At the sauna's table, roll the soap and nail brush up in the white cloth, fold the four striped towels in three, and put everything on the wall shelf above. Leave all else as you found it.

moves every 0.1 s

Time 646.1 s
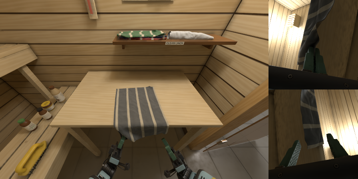C542 R538644294446436554499436423063e599621224 L483637300541433562500568573002e431632209 E500542

R498497523e498498523
R497497520e498497520
R497495516e499497514
R497491513499500500496
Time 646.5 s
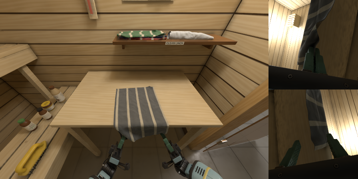C542 R537643301446436554499436423063e598620232 L483637300541433562500568573002e431632209 E500542

R496483510
R496479507500500500478
R497483503
R498491500499500500468
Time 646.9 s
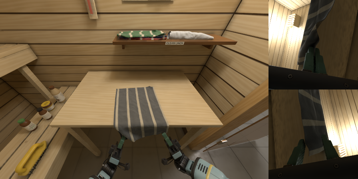C542 R535635304446436555499435424033e602617233 L483637300541433562500568573002e431632209 E500542

R498497498498500500500
R499500496497500500474
R500502497497500500500
R500502498498500501500
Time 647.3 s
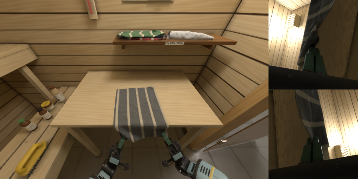C542 R535635303446438557499432426002e604617231 L483637300541433562500568573002e431632209 E500542

R500502499
R500501499499500500500
hold
hold
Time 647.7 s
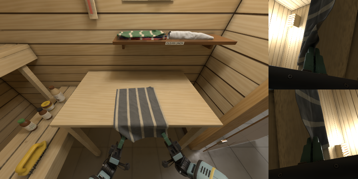C542 R535636303446439558500432427002e604617230 L483637300541433562500568573002e431632209 E500542

hold
R499496494498499499500 L497496495497502501500
R499492487494498499500 L494491491493503503500
R499487481491497498500 L492485487490505504500
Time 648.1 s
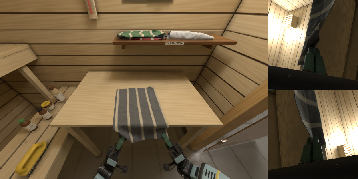C542 R534634299444443560500427431002e607615228 L481634298545439565500573568002e428631204 E500542

R499484481489496497500 L491481487488506505500
R499482488488495497500 L491480491488507506500e466490474
R499482495488495497500 L493480496488508506500
R498481499488494497500 L495480499488509505500
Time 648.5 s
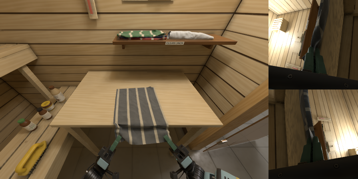C542 R534626294438457565500416445002e619606223 L478625295557455569500584554002e413627193 E500542

R498481499488494497500 L496481500488509505500
R498481499488494496500 L496482500488509505500
R498482499488494496500 L496482499488509505500
R498482500487494498500 L497482500487508504500
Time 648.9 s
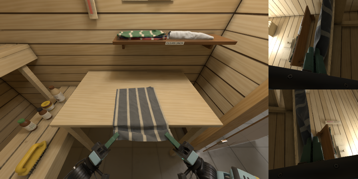C542 R533618294430473566500408462002e628595222 L476617294569473567500593538002e395621196 E500542

R498482501486494499500 L497483500486507502500
R498482501486494499500 L497483501486507501500
R498482501486494499500 L498483501486507501500
R498483501485494499500 L498483501485506501500
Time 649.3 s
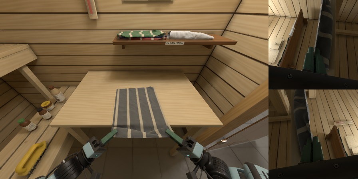C542 R532611294424486564501402480002e633585223 L475611295575486564501598520002e381613204 E500542

R498484501485493499500 L498484501485506501500
R498485501485493499500 L498485502486506501500
R498486502486494499500 L498486503486505501500
R498487504485495500500 L497487504485503501500
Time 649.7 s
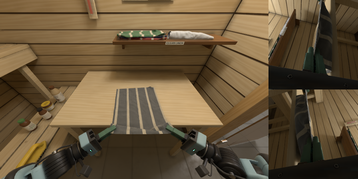C542 R531604295418503557500400505002e637576225 L475604296581503559500600495002e370603216 E500542

R499488506485496501500 L497488506484502501500
R499489508485497501500 L497489508484501500500
R498489510485497501500 L497490510485500500500
R499492509487497501500 L497492509488500500500
